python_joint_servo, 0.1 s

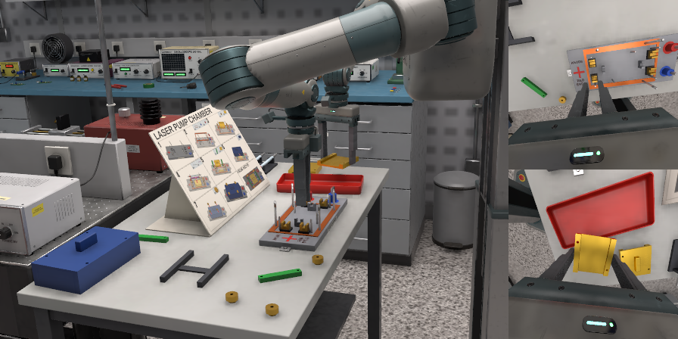R joints 74 76 -120 139 -130 66 12, 306 -372 72, 0 0 -100, 88 -48 0, 89. L joints 79 26 -112 132 -117 78 100, 371 85 105, 0 0 -100, -20 -98 0, 23. Torso joints 875. Base. Camera 223 1533 633, 17 -94 -29, -99 -16 -5
right.servo_j([1.292, 1.322, -2.087, 2.431, -2.261, 1.155, 0.213])
right.gripper.move(0.089)
left.servo_j([1.378, 0.454, -1.962, 2.312, -2.036, 1.355, 1.743])
left.gripper.move(0.023)
torso.move(0.875)
base.move(0.000, 0.000, 0.000)

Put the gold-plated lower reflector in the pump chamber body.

right.servo_j([1.315, 1.112, -2.050, 2.478, -2.227, 1.260, 0.382])
right.gripper.move(0.080)
left.servo_j([1.396, 0.542, -1.966, 2.342, -2.032, 1.344, 1.735])
left.gripper.move(0.034)
